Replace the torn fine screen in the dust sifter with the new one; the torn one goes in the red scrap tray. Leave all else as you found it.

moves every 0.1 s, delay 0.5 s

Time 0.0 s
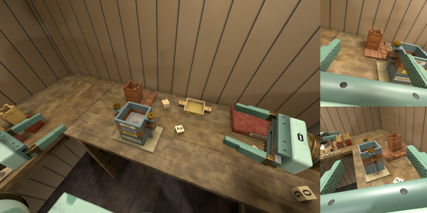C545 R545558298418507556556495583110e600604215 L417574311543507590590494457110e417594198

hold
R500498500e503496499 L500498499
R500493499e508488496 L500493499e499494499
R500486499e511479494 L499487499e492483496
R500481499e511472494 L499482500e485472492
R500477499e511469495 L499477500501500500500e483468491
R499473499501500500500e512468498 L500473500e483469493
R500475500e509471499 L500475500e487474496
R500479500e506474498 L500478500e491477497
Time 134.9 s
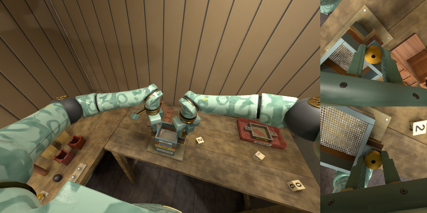C545 R530630331500600500594500534027e582547290 L494631342500600499471501596028e425570319

R500499500500535500500 L501499499500535500500
R501499500500533500500e502509498 L501499498500533500500
R501499500500532500500 L501499498500532500500
R501499500500532500500 L501499498500532500500
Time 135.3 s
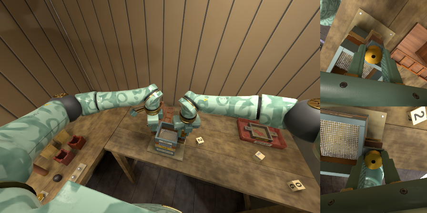C545 R530630331500600500600500501027e582549289 L494631342500600499505501600027e425568320

R501499500500533500500 L501499498500533500500
R501499500500533500500 L501499498500533500500
R501499500500528500500 L500499498500528500500
R500499499500500500500 L500499499500500500500
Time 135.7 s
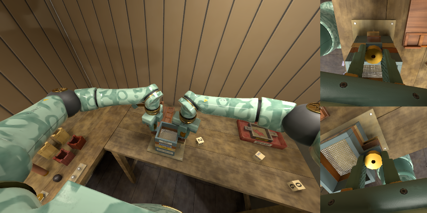C545 R529630331500600500586500448027e583552288 L494631342500600499556501583027e425564322

hold
hold
hold
hold
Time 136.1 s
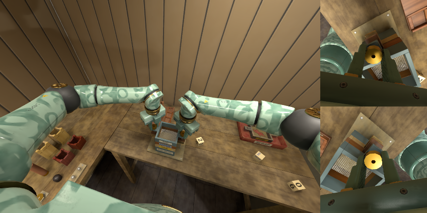C545 R529630331500600499552500414027e583554288 L494631342500600499588501548027e426560323

R500499499500499500500 L501499499500500500500
R500499499500505500500 L500499499500506500500
R500499499500511500500 L500499499500512500500
R500499499500514500500 L500499499500513500500
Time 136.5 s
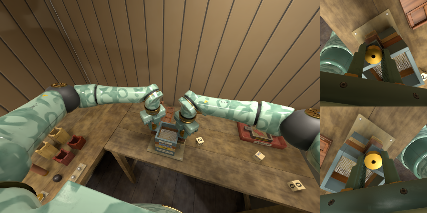C545 R529630332500600499551500414027e583555288 L494631342500600499588501547027e426560323

R500499499500512500500 L500499499500511500500
R500499499500508500500 L500499499500508500500
R500499499500504500519 L500499499500504500519
hold
hold
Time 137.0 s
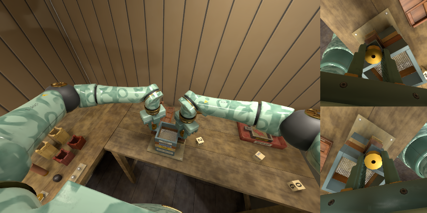C545 R529630332500600500545500411027e583555288 L494631342500600499592501540027e426560323

hold
R500500500500501500500
hold
R500499499 L500499500
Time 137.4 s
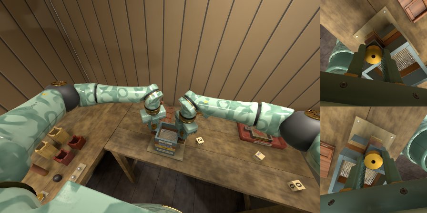C545 R529630332500600499536500407045e583555288 L494631342500600499595501531041e426559323

R500493499 L500493499
R501486499 L499485500
R506478498502499500500 L495478503502499500500
R513474496504497500500 L489474508505497499500
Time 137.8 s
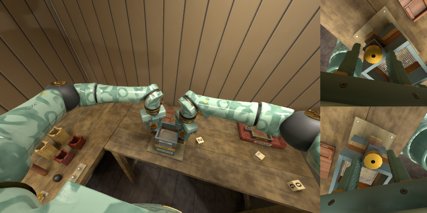C545 R529630332500600499535500406046e583555288 L494631342500600499595501530046e426559323

R526480493508495499500 L476480516508494498500
R538489490512493499500 L465489523512492497500
R543494488514492499500 L460494527514491497500
R543495488514491499500 L460495527513491497500
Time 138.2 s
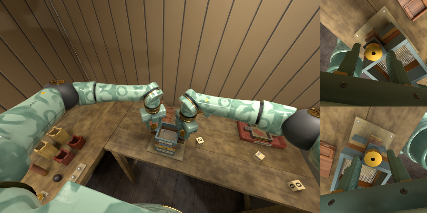C545 R529627331500600500534500406046e584554288 L494628342500600499595501530046e425558324

R539496489512492498500 L464496524512491496500
R533497491510494498500 L470497521511493496500
R524497494507496498500 L477497516508495497500
R515498496504497499500 L485498509505497499500
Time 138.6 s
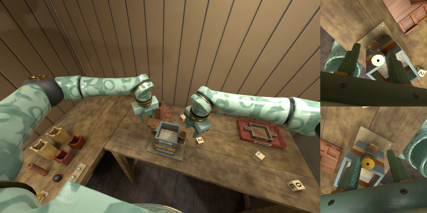C545 R540619329500599512541511409046e598548282 L485620349503599511593493537046e414553321

R508499498502499499500 L493499505
hold
R500500499500500500500 L500500500500499500500
hold
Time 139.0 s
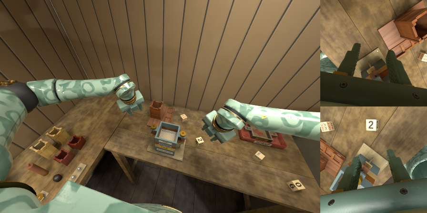C545 R557617324500595530551526418046e615546269 L469618360506595529586480546046e401553314

hold
L500499499
hold
L500500500
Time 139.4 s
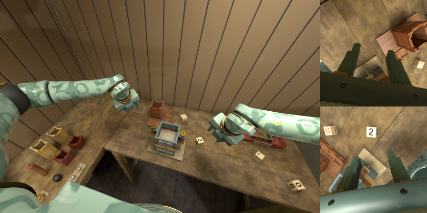C545 R561616323500594534554529421046e619546265 L466618363506594534585477548046e398553312

L500501500
hold
hold
hold
hold
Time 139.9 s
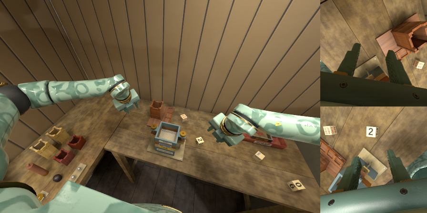C545 R561617323500594534554529421046e619546265 L466618363506594534585477548046e398553312

hold
hold
hold
hold
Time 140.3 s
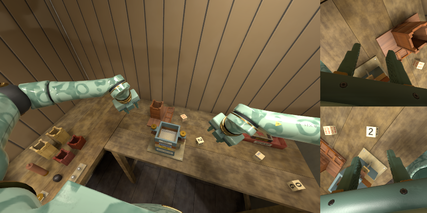C545 R561617323500594534554529421046e619546265 L466618363506594534585477548046e398553312

hold
hold
hold
hold
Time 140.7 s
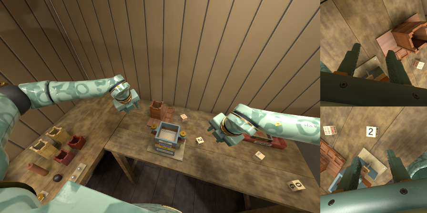C545 R561617323500594534554529421046e619546265 L466618363506594534585477548046e398553312

done
